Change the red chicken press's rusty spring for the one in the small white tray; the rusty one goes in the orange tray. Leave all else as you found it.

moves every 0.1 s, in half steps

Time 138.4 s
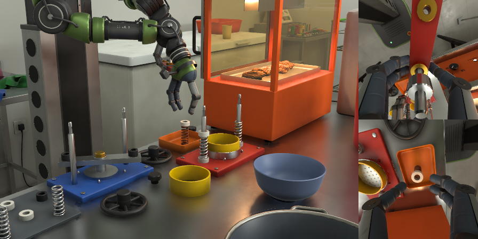C517 R504592580501600500433500574044t500469646i512530647m488529647e408522583 L492570643500600500595500532029t500525645i512479645m488479646e449503719

R502562498
R502558498
R500538500
Lt500465483m500528488
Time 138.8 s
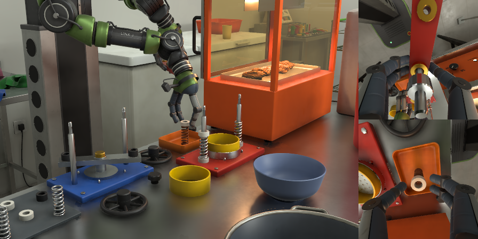C517 R505602580499600500433499574044t500469646i512530647m488529647e412521583 L492570643500600500595500532029t500525645i512479645m488479646e449503719

R496504500
Rt500505500i500496500m500496500
Ri500495500m500495500
Rt500505500i500495500m500495500
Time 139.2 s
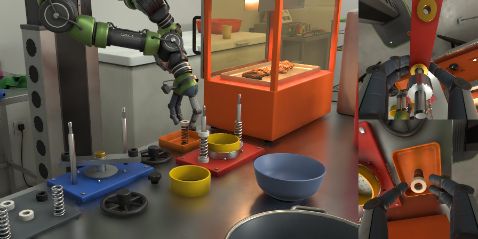C517 R505603579500600500433500574040t500471646i512528647m488528647e412521583 L492570643500600500595500532029t500525645i512479645m488478646e449503719

Rt500505500i500495500m500495500
Rt500505500i500495500m500495500
Rt500505500i500495500m500495500
Rt500505500i500495500m500495500
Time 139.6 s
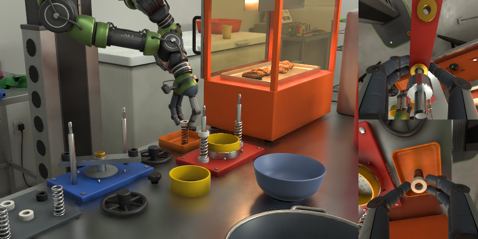C517 R505603579500600500433499574026t500478646i512521647m488521647e412521583 L492570643500600500595500532029t500525645i512479645m488478646e449503719

Rt500505500i500495500m500495500
Rt500501500i500499500m500499500
Rt500505498i500497499m500497499
Rt500509496i500494497m500494497
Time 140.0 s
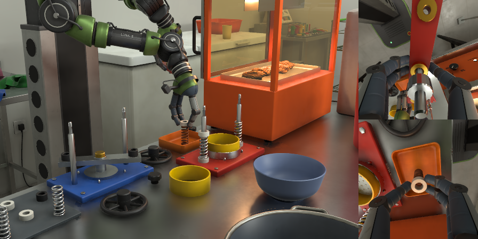C517 R505603580500600500433499574023t500479646i512520647m488520647e412521583 L492570643500600500595500532029t500525645i512479645m488478646e449503719

Rt500512495i500492497m500491497
Rt500510496i500492497
Rt500510497i500491498
hold
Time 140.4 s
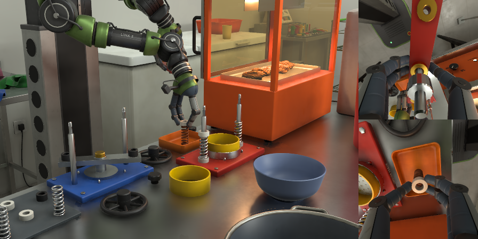C517 R505603579500600500433499574021t500481645i512520646m488519646e412521583 L492570643500600500595500532029t500525645i512479645m488478646e449503719

Rm500491497
hold
hold
R498478500
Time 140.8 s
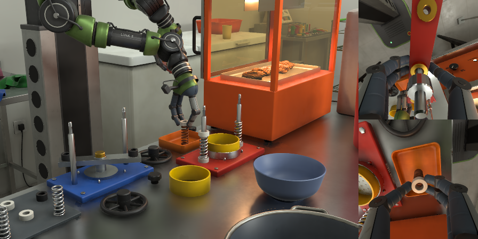C517 R505603579500600500433499574021t500481645i512519647m488519646e412521583 L492570643500600500595500532029t500525645i512479645m488478646e449503719

R500458498
R515438494500494498500
R530428486500486500500
R555416479500476500500
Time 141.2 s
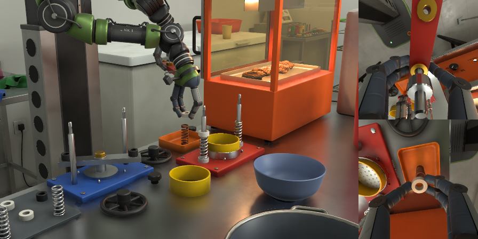C517 R507594579500600500431500572021t500481645i512519647m488519646e411521583 L492570644500600500595500532029t500525645i512479645m488478646e449503719

R572406475500470500500
R584402474500466500500
R590402475500462500500
R596410475500460500500
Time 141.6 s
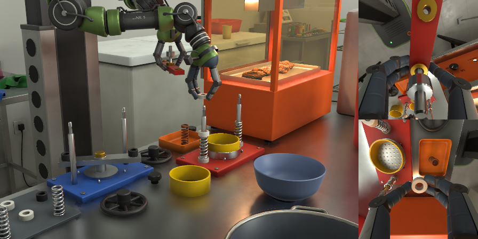C517 R521578574499600500418499558021t500481645i512519647m488519646e421519582 L492570643500600500595500532029t500525645i512479645m488478646e449503719

R600424474498460498500
R600456474500464498500
R592486473500470498500
R571516476500476498500
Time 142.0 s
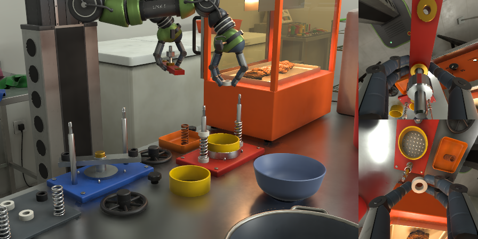C517 R539569570499600500407500538021t500481645i512519647m488519646e436513580 L492570643500600500595500532029t500525645i512479645m488478646e449503719

R549528480500484498500
R524526489
hold
hold
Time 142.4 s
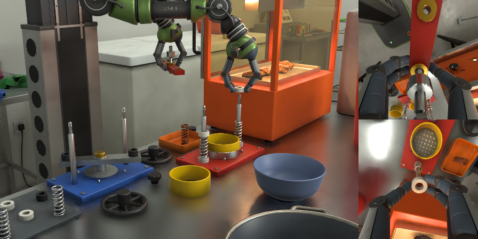C517 R546573568500600500405500531021t500481645i512519647m488519646e443509578 L492570643500600500595500532029t500525645i512479645m488478646e449503719

hold
hold
hold
R498504498
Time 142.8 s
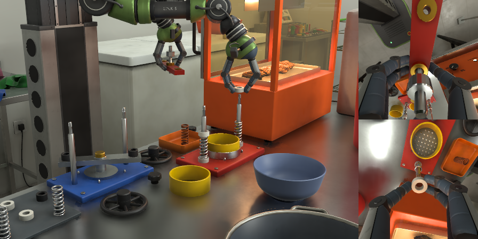C517 R545573568500600500405500531021t500481645i512519647m488519646e443509578 L492570644500600500595500532029t500525645i512479645m488478646e449503719

R498508498
R498510498
R498512500
R498512500
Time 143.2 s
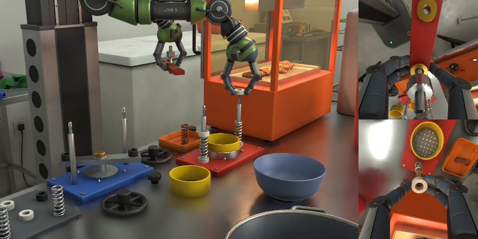C517 R546575567500600500405500531021t500481645i512519647m488519646e443509578 L492570643500600500595500532029t500525645i512479645m488478646e449503719

R498512500t500509497i500491496
R496512500
R496512500 Li500527488
R496512500
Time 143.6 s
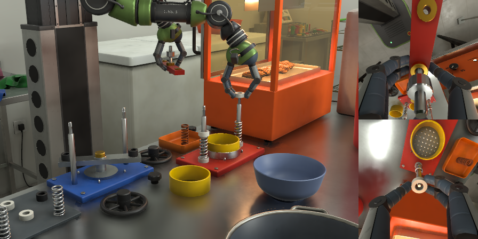C517 R546578567500600500405500531021t500481645i512519646m488519646e443508578 L492570643500600500595500532029t500525645i512479645m488478646e449503719

R496512500
R496512500
R496512500
R498512500
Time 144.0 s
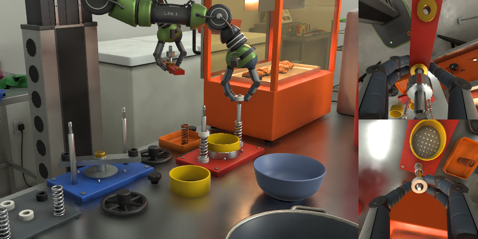C517 R546580567500600500405500531021t500481645i512519646m488519646e444508578 L492570643500600500595500532029t500525645i512479645m488478646e449503719

R498512500
R498512500
R496512500
R496512501
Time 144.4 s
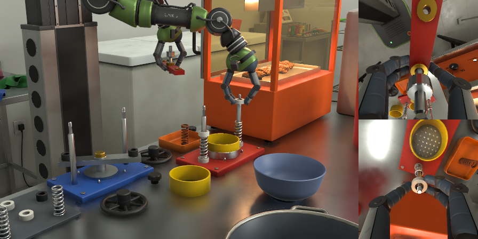C517 R546583567500600500405500531021t500481645i512519646m488519646e445508578 L492570643500600500595500532029t500525645i512479645m488478646e449503719

R496510500
R498506500
hold
hold
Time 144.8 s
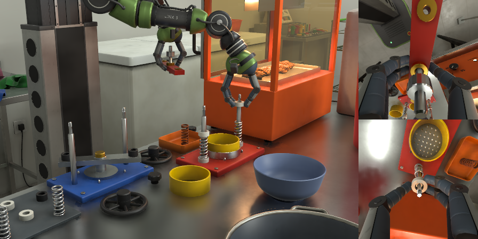C517 R546584567500600500405500531021t500481645i512519646m488519646e445507578 L492570643500600500595500532029t500525645i512479645m488478646e449503719

hold
R496512500
R496528500
R496542500
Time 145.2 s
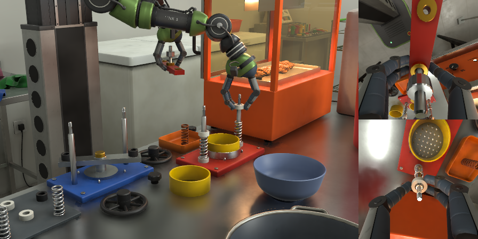C517 R546587567500600500405500531021t500481645i512519646m488519646e446507578 L492570643500600500595500532029t500525645i512479645m488478646e449503719

R496546500
R496542501
R496534501
R496524500
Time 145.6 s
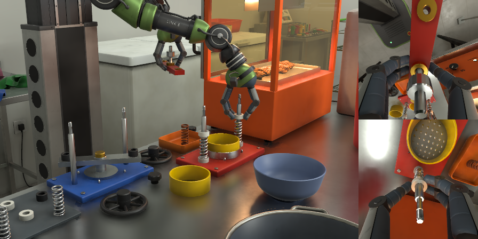C517 R546594567500600500405500531021t500481645i512519646m488519646e449505578 L492570643500600500595500532029t500525645i512479645m488478646e449503719

R496518500t500507498i500494498m500493498
Rt500502499i500498499m500498499
Rt500499500i500501500m500501500
Rt500498500i500502500m500502500
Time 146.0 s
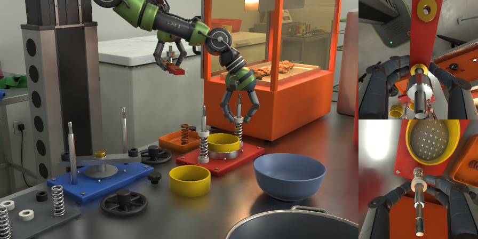C517 R546597567500600500405500531024t500479645i512520646m488520646e451503578 L492570643500600500595500532029t500525645i512479645m488478646e449503719

Rt500497500i500503500m500503500
Rt500496500i500504500m500504500
Rt500492500i500508500m500509500
Rt500493500
